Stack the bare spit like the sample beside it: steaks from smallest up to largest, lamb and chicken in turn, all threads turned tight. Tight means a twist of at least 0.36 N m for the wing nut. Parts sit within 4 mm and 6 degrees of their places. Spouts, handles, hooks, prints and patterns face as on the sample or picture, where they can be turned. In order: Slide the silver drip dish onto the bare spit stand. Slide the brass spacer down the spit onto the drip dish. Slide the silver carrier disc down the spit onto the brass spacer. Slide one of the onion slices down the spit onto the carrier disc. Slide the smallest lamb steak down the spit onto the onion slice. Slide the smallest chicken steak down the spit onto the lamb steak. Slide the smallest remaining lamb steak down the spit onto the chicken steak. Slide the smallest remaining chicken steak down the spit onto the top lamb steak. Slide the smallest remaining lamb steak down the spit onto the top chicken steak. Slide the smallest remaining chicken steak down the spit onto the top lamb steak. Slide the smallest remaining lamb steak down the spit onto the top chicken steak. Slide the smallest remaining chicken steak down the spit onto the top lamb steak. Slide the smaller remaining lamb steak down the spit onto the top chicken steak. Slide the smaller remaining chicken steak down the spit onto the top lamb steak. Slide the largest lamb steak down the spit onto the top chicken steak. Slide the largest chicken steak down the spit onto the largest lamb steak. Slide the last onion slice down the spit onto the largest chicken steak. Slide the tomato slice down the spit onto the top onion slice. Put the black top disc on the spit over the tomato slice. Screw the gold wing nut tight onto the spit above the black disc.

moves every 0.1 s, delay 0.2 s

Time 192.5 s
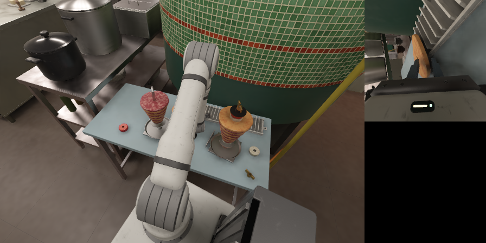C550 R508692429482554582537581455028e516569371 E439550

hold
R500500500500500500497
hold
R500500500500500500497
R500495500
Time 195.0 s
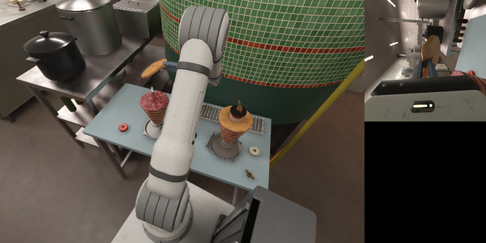C550 R478607426403500524503599513013e514541351 E439550

R505519461492474500500
R502517476495485500500
hold
R501503497499499500500
hold
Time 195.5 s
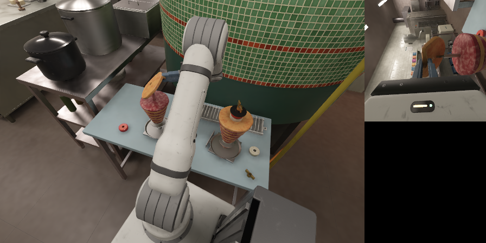C550 R479613409401500483500600502013e516548357 E439550

hold
R501503500500503507500
R502507500500506512500
R502510500500508515500
R502510499500508514500
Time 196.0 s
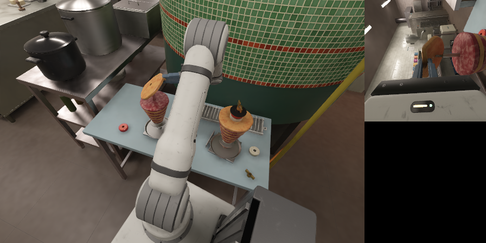C550 R480614409401492488492600501013e517550358 E439550

R501510499500505509500
R501509499
R501509500
R501510500
R501511500500500498500
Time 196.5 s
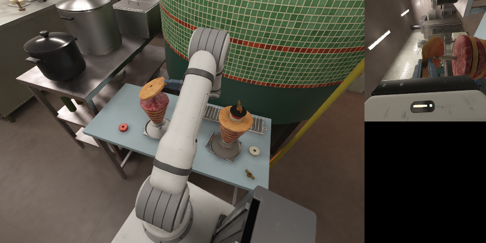C550 R481620409402479495479598503013e520556362 E439550

R500513499499501494500
R498515499499502487500
R496515500498503481509
R496510500499503486500
hold
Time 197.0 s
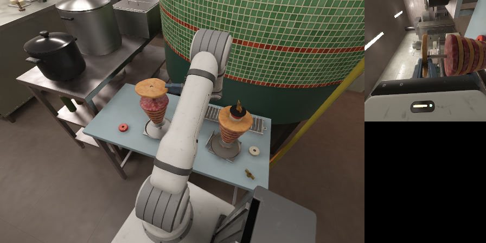C550 R481626409400494497494600501013e520554361 E439550

R498502500
R500500500500500499500
R500500500
hold
hold
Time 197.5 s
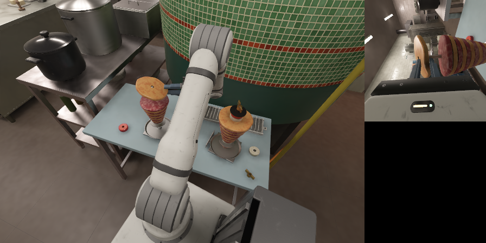C550 R481627409400499499499600501022e520553359 E439550

hold
R499495500
R499491500
R499490499
R499491499
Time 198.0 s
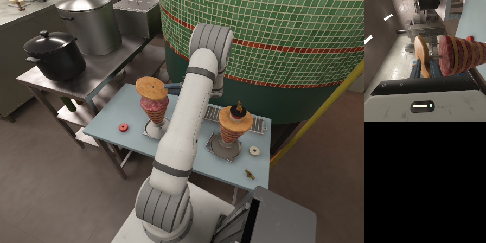C550 R480626409400499499499600501022e519552359 E439550

R499493500
hold
hold
hold
R511500500
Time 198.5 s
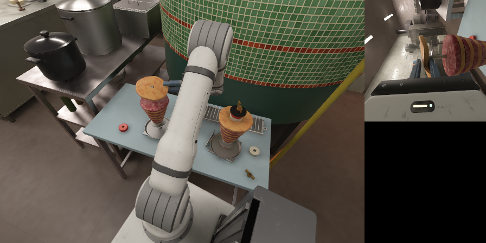C550 R480623408400500499500600501022e519550357 E439550

R521499500
R526492500505500500500
R523483500512499499500
R511476499525498498500
R499473499536497497497
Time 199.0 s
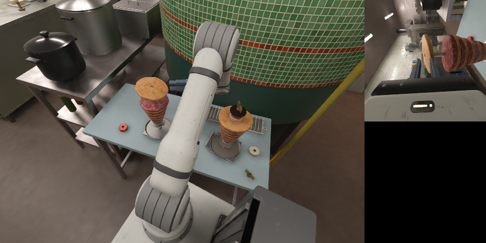C550 R490619409400501498500599514022e523550355 E439550

R488476498541497497500
R483481497542497497500
R479488497542497497500
R477495497542497497500
R475502497542497497500
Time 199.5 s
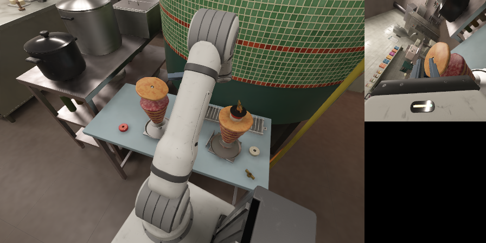C550 R484609407400508496503568573019e517540348 E439550

R473507498541497497500
R472515498537498497500
R472522497531498497500
R479526497519499498500
R488526499
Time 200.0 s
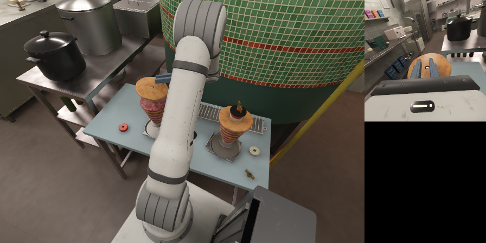C550 R470615406401515500501505600019e510537347 E439550

R496521500
R499519500
R500518500500500500500
R500522499
R500527500
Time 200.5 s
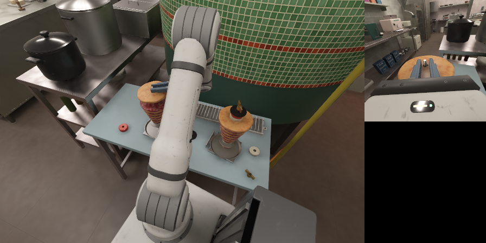C550 R466625406401515501500498600019e510542353 E439550

R500526501
R500522500
R500518500
hold
R500506500
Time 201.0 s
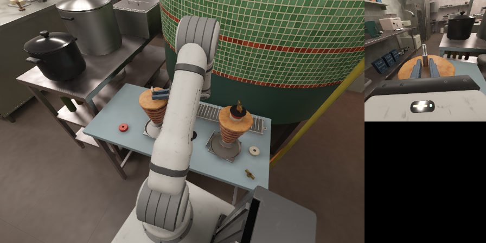C550 R466636406401514501501498600019e511549359 E439550

hold
hold
R509500501
R519494501
R530487502
R536482502500500497500
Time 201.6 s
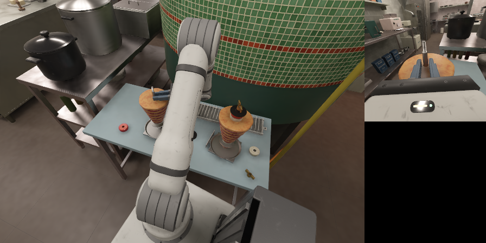C550 R470635405401514501501499600019e514549358 E439550

R546482504500500494500
R555482507500500492540
R561484507500500490540
R562486505500500488540
R562488504499500488539
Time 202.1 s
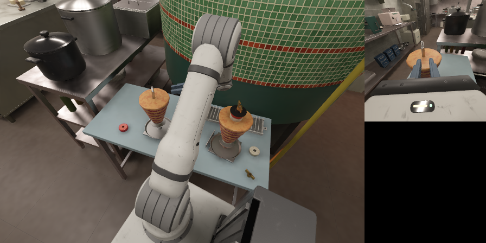C550 R495626408403526501501499600029e523545350 E439550

R563490502499500488500
R564494501500500488500
R564496499500500488500
R564499496500499488500
R565503494500499488500
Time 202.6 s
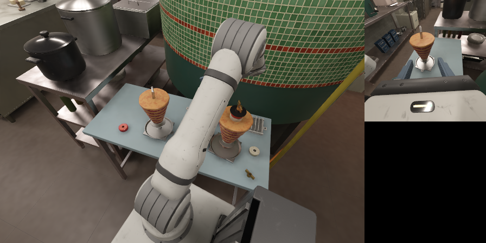C550 R529621409411546501500499600068e535546345 E439550

R564507492500500488500
R563511489500500488500
R561517485500500488500
R559522482500500488500
R555528478500500488500
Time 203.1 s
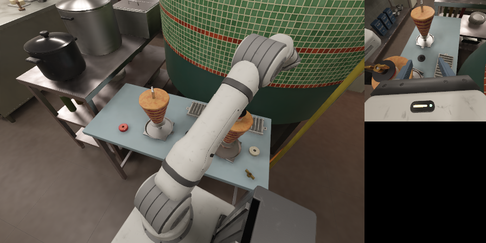C550 R563625404424565500500499600068e548554343 E439550

R551534475500500487500
R545540472500500487500
R538544470500499488500
R531549468500499488500
R525552467499500487500
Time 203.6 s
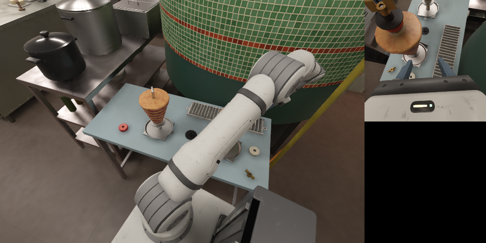C550 R589644391440580501500499600068e558561338 E439550

R518553466499500487500
R512554467500500488500
R506556469500500489500
R502555473500500491500
R498546481
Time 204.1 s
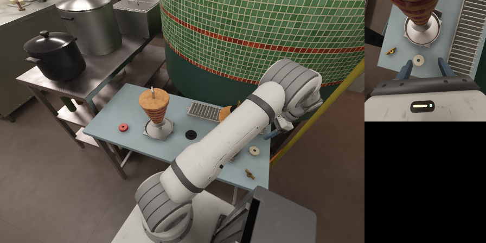C550 R598672373458591500500499600068e563563333 E439550

R496535489500500498500
R497518496
R498506499
hold
hold
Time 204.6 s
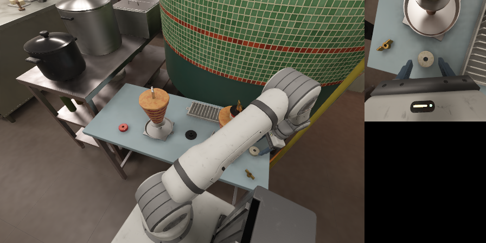C550 R597688368462592501500499600068e566567333 E439550

hold
hold
R499507501
R498514501
R496519500
R496519500
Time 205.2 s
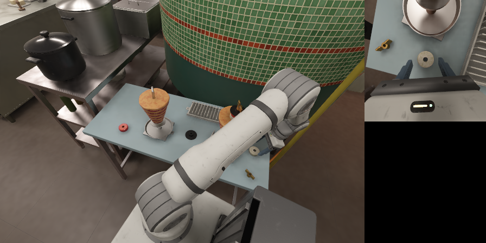C550 R597691368462592500500499600068e566569333 E439550

R497516500
R498511500500500500482
R499506500
R499503500
hold
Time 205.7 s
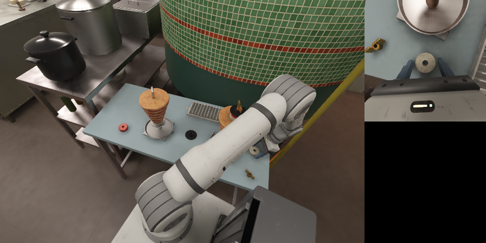C550 R596698368462592500500499600056e568574335 E439550

hold
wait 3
R500486500
R500469501
R502451505
R502441509
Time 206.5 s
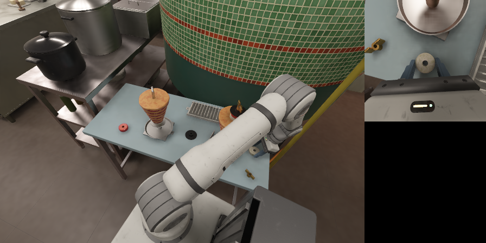C550 R595694368462592500500499600051e566569334 E439550

R504437517
R502437523500499500500
R497439528500497500500
R492441529500495500500
R485444530500490501500
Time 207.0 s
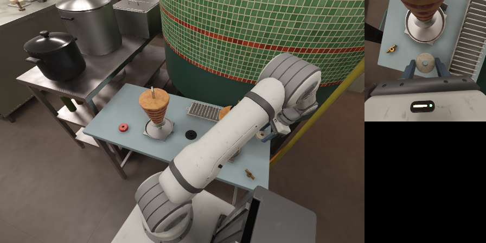C550 R597663376462593500499499600051e556554332 E439550

R478447530500486501500
R469451529500483500500
R461455527500483500500
R454460524500483501500
R449465521500483501500
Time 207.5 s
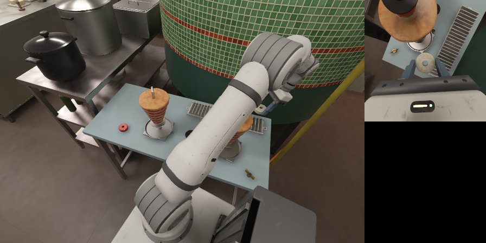C550 R585635391464593492476499597051e543546337 E439550

R444470518500482501500
R441474515500482500500
R439479512500482500500
R438483511500483501500
R437486509500483501500
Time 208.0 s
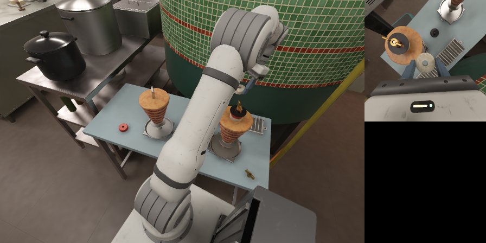C550 R556618401468593480446499584051e525536339 E439550

R436489507500483500500
R435491504500483500500
R435494503500483501500
R435497502500485501500
R435499502500487500500
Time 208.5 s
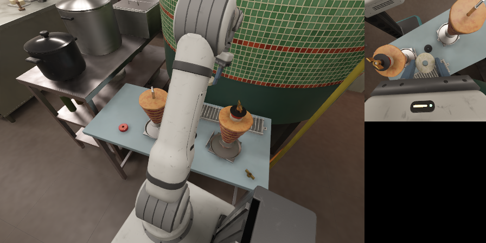C550 R522612404476593471422499563051e507530338 E439550

R434501501500492500500
R434503500
R435506500500499501500
R437509500
R448513500
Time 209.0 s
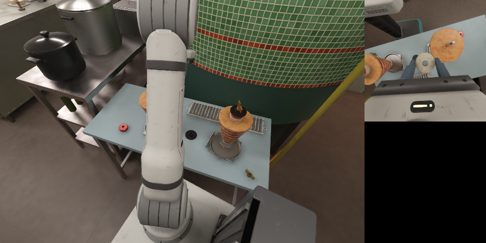C550 R487613405481593467413500549051e492528337 E439550

R463514501
R481509501
hold
hold
hold
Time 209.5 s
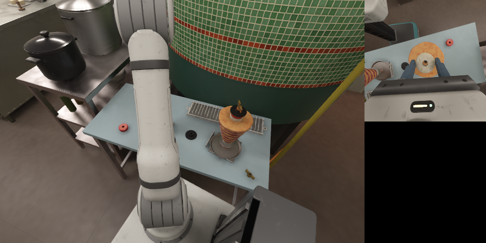C550 R467618405481593467413499549051e486529339 E439550

hold
R500504500
R500508500
R500512500
R500515500
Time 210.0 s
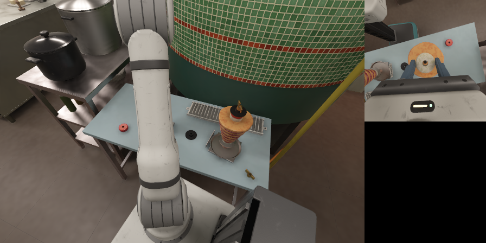C550 R467619405481592467413499549051e486529340 E439550

R500516500
R500515500500500500512
R500509500
R500504500
hold
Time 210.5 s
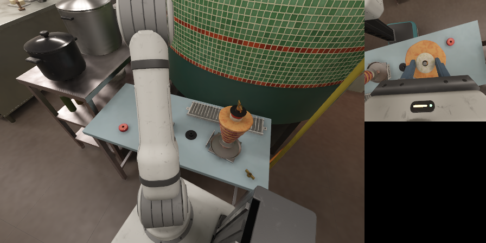C550 R467627405480592467413499549051e486531342 E439550

hold
hold
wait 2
R500494499
R499489497
R498487495
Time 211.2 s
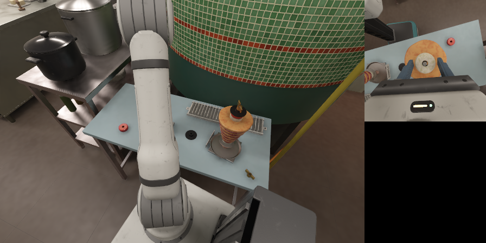C550 R467627405480592467413499549063e486531342 E439550

R497489495500501499464
R498492498
R500494499
hold
R500499500
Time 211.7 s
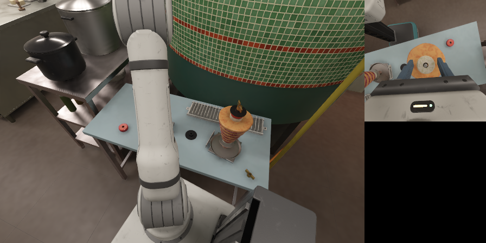C550 R466622403481593467413500550054e486529339 E439550

hold
hold
hold
hold
R500505500
R500512500
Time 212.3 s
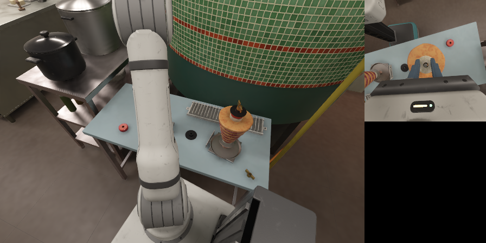C550 R466621403481593467413500550027e485529339 E439550

R500516500
R500518500
R500520500
R500519500
R500516500
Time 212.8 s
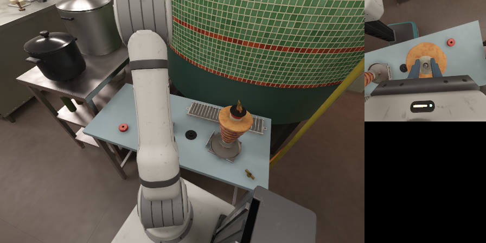C550 R466628403481593467413500550027e485531342 E439550

R499513500
R499509500
hold
hold
R499494500
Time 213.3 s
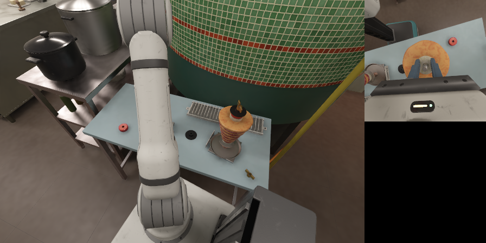C550 R466633403481593467413500550027e485532344 E439550

R499484500
R500474499
R501471499
R499471501
R493473501
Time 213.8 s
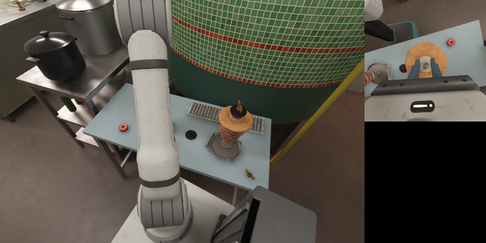C550 R466624403481593468413500550027e485529340 E439550

R474481500
R455494500500500500540
R447513501
R448528501501500499500
R454539502505500497500
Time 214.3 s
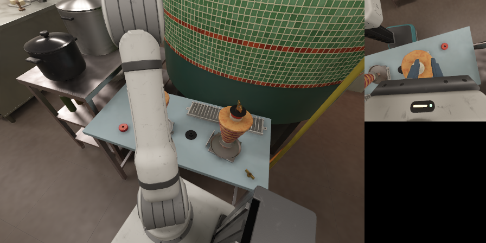C550 R448620403482593468413500550043e479529339 E439550

R459545503509500495500
R464550503512500494500
R468553503512500494500
R472555503512500494500
R475556503512500494500
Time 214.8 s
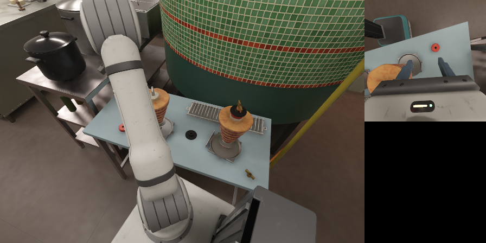C550 R429642404490598482413501550067e466536344 E439550

R478557503512500494500
R481558502510500495500
R484559502506500497500
R487558501
R492548500
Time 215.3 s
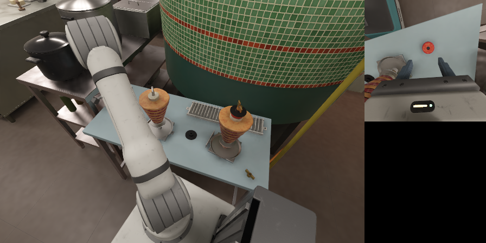C550 R418673406500600499413501549067e451549351 E439550

R497534500
R500517500
hold
hold
hold
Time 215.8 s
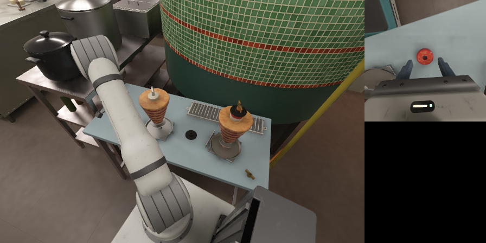C550 R416689406500600500413500550067e446559356 E439550

hold
R500507500
R500515500
R500520500
R500520500
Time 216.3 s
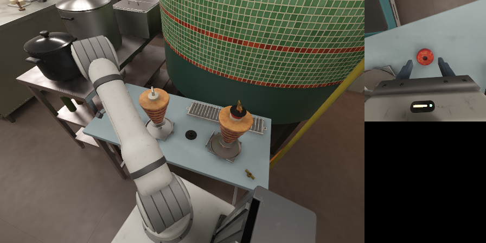C550 R416692406500600500413500550067e446561358 E439550

R501516499
R501511499500500500482
R500505500
R500502500
R500501500
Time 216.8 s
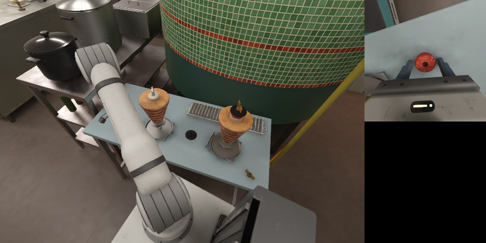C550 R416699406500600500413500550067e444566360 E439550

hold
hold
hold
hold
hold
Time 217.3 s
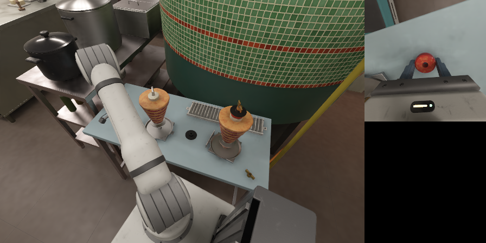C550 R416699406500600500413500550051e444566360 E439550

hold
R500486500500500500497
R500470500
R502453500500500500496
R505443500500500500509
R508438500
